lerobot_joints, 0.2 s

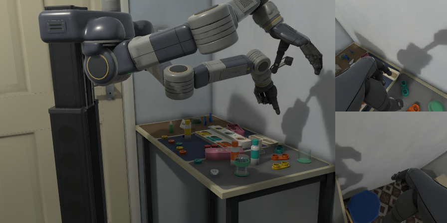R joints 16 107 -77 76 -114 94 -103, 586 -42 368, 5 7 -100, 95 -30 2, 96, tips 15 -12 123, 21 106 124, 4 106 125, -13 107 122, -28 104 102. L joints -52 76 81 84 79 65 -108, 578 242 186, 34 0 -94, 1 -100 0, 40, tips 15 -9 125, 15 -85 126, 6 -44 74, -10 -40 66, -21 -39 60. Torso joints 570. Base. Camera 375 -1101 495, -15 96 -23, 99 15 -4
{"right_j1.pos": 15.6, "right_j2.pos": 106.8, "right_j3.pos": -77.1, "right_j4.pos": 76.3, "right_j5.pos": -113.8, "right_j6.pos": 94.1, "right_j7.pos": -103.1, "right_grip.pos": 100, "right_thumb_x.pos": 14.9, "right_thumb_y.pos": -12.0, "right_thumb_z.pos": 123.1, "right_index_x.pos": 21.1, "right_index_y.pos": 105.6, "right_index_z.pos": 124.2, "right_middle_x.pos": 3.9, "right_middle_y.pos": 106.3, "right_middle_z.pos": 125.3, "right_ring_x.pos": -12.5, "right_ring_y.pos": 106.7, "right_ring_z.pos": 121.6, "right_little_x.pos": -28.2, "right_little_y.pos": 104.4, "right_little_z.pos": 102.2, "left_j1.pos": -52.5, "left_j2.pos": 76.1, "left_j3.pos": 80.9, "left_j4.pos": 83.6, "left_j5.pos": 79.0, "left_j6.pos": 64.7, "left_j7.pos": -107.7, "left_grip.pos": 42, "left_thumb_x.pos": 15.4, "left_thumb_y.pos": -8.9, "left_thumb_z.pos": 124.8, "left_index_x.pos": 15.3, "left_index_y.pos": -84.5, "left_index_z.pos": 125.9, "left_middle_x.pos": 5.9, "left_middle_y.pos": -43.5, "left_middle_z.pos": 74.0, "left_ring_x.pos": -9.6, "left_ring_y.pos": -40.0, "left_ring_z.pos": 66.3, "left_little_x.pos": -21.3, "left_little_y.pos": -39.0, "left_little_z.pos": 59.6, "t1.pos": 570.2, "forward.pos": 0.0, "left.pos": 0.0, "turn_left.pos": 0.0}

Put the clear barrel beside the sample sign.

{"right_j1.pos": 15.6, "right_j2.pos": 106.8, "right_j3.pos": -77.1, "right_j4.pos": 76.3, "right_j5.pos": -113.8, "right_j6.pos": 94.1, "right_j7.pos": -103.1, "right_grip.pos": 100, "right_thumb_x.pos": 14.9, "right_thumb_y.pos": -12.0, "right_thumb_z.pos": 123.1, "right_index_x.pos": 21.1, "right_index_y.pos": 105.6, "right_index_z.pos": 124.3, "right_middle_x.pos": 3.9, "right_middle_y.pos": 106.3, "right_middle_z.pos": 125.3, "right_ring_x.pos": -12.6, "right_ring_y.pos": 106.7, "right_ring_z.pos": 121.6, "right_little_x.pos": -28.2, "right_little_y.pos": 104.3, "right_little_z.pos": 102.2, "left_j1.pos": -51.9, "left_j2.pos": 72.7, "left_j3.pos": 82.8, "left_j4.pos": 78.5, "left_j5.pos": 83.8, "left_j6.pos": 57.0, "left_j7.pos": -107.8, "left_grip.pos": 44, "left_thumb_x.pos": 15.4, "left_thumb_y.pos": -7.4, "left_thumb_z.pos": 124.7, "left_index_x.pos": 15.4, "left_index_y.pos": -85.6, "left_index_z.pos": 125.8, "left_middle_x.pos": 5.8, "left_middle_y.pos": -43.6, "left_middle_z.pos": 74.1, "left_ring_x.pos": -9.7, "left_ring_y.pos": -40.1, "left_ring_z.pos": 66.0, "left_little_x.pos": -20.9, "left_little_y.pos": -39.0, "left_little_z.pos": 59.5, "t1.pos": 570.2, "forward.pos": 0.0, "left.pos": 0.0, "turn_left.pos": 0.0}
